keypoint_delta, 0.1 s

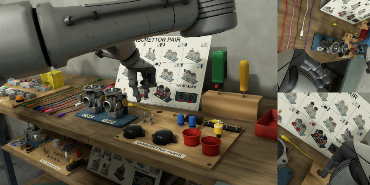R -11 278 856, 1 100 0, 62 -1 79, 12, tips 15 31 134, 16 70 135, 7 47 80, -11 43 71. L -415 116 1093, 28 -18 -94, -47 -88 3, 22, tips 15 -31 134, 25 -69 136, 6 -70 135, -11 -70 131. Base. Camera 1204, -2 30 95, 100 8 0

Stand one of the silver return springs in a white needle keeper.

R501509501499500498499501498t500500500i500500500m500500500r500500499 L500500500498496500502504500t500500501i500500500r500500500 B500500500
